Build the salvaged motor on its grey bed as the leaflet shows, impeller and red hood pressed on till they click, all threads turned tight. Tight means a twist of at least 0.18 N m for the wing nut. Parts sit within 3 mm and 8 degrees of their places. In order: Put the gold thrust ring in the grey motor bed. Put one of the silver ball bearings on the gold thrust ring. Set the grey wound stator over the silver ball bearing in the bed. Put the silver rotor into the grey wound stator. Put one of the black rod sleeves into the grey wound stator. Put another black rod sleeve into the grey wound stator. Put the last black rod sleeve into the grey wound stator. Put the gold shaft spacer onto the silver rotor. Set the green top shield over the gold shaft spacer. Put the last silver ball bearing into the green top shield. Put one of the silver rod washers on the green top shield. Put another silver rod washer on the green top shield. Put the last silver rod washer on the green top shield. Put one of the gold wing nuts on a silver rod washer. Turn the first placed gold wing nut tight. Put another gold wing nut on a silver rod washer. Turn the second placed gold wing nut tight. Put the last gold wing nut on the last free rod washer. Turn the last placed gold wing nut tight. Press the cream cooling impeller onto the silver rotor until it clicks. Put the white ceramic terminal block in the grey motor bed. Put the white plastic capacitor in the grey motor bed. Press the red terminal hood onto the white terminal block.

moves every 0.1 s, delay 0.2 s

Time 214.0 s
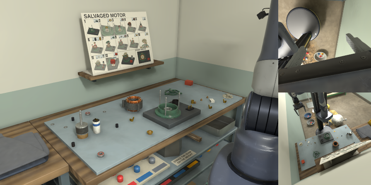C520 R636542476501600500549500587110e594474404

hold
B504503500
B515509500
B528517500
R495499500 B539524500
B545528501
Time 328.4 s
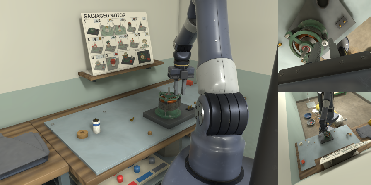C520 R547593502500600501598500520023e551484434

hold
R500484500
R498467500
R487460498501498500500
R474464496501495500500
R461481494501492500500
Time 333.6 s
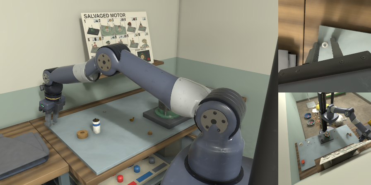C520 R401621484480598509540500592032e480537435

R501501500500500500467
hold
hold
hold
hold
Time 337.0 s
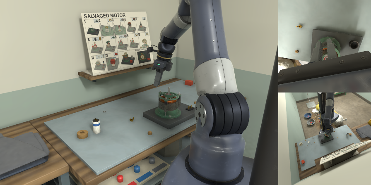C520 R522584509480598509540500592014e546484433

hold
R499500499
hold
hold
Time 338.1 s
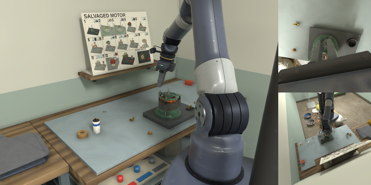C520 R524585510480598509540500592014e547484434

R501512500
R501508500
R501509499
R500510499
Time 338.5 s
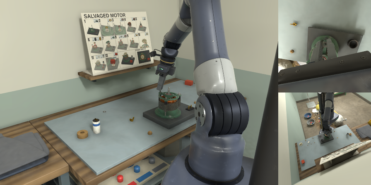C520 R525589510480598509540499592014e547485435

R500506499
R500502499
hold
hold
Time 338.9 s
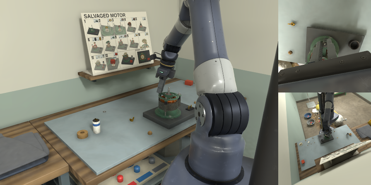C520 R525593510480598510540499592014e546486437

R500500499500500500510
R500500499500500500509
hold
hold
hold
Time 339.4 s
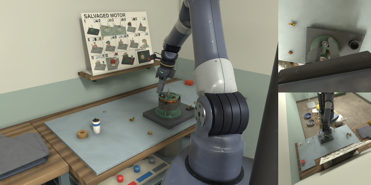C520 R525593510480598509540499592023e546486437

hold
R498485500
R492473501500501500500
R476484502500504499500
R459504503499507499503
R451515504499509499500
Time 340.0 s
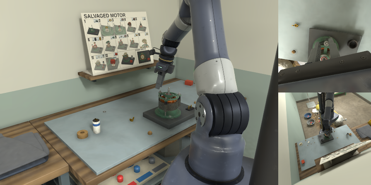C520 R522586510481598510541499591023e546485434

R450516505499509499500
R451516504499508499500
R452517504499508499503
R453520504500509499500
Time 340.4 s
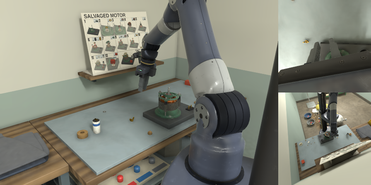C520 R501592512484598510553500585026e537489438

R454523503500509499500
R455524503499508499500
R456525504499508500504
R455525504500509500500
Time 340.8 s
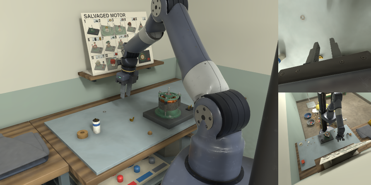C520 R481601514488599511563499577029e524497444

R457524503500508499500
R465523502499506499500
R476519502499505500500
R487510501
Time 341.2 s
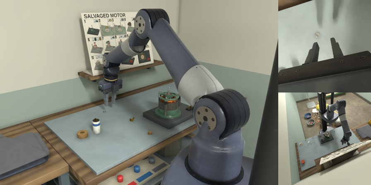C520 R461612516491599511572499569033e511511450

hold
hold
R501499500
R501501500
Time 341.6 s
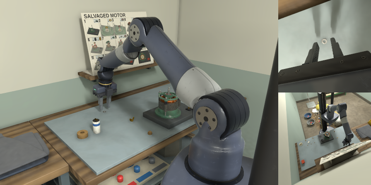C520 R456616517491599511575499567033e506517451

R500507500
R499513499501500501500
R498512499
R500507499
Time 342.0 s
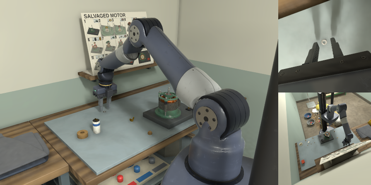C520 R456619517491599511575499567033e506518452

hold
R501501500
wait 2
R501501500500500500466
hold
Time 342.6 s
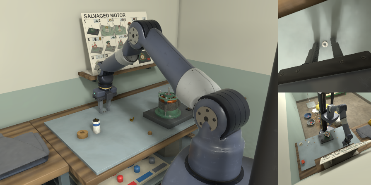C520 R456621517490599512575499567033e505520452

hold
hold
hold
hold
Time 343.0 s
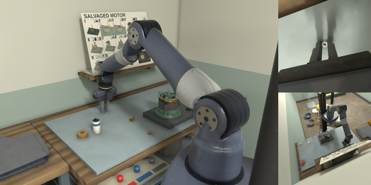C520 R456621517490599512575499567015e505520452

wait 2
R511491495
R523480490
R534472487
R539473485
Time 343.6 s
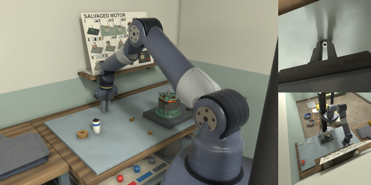C520 R459619516490599512575499567014e506518452

R541473484
R541473483
R541473483
R541473484
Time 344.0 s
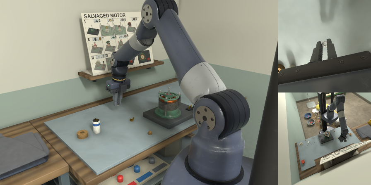C520 R475607509490599512574499567014e517502445

R541473484
R542473484
R541474484
R542474484
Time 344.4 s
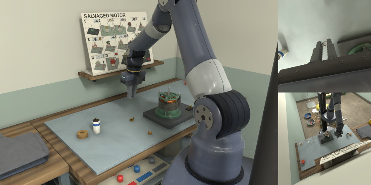C520 R493596502490599512575499567014e528489436

R543477483
R543481483
R546486482
R545492482500500500500
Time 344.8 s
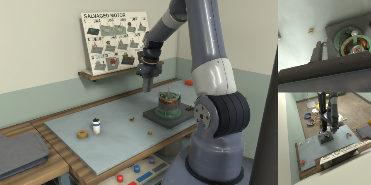C520 R511586495490599512575500567014e540481425

R535501486
R524507491
R512506496
R504502498
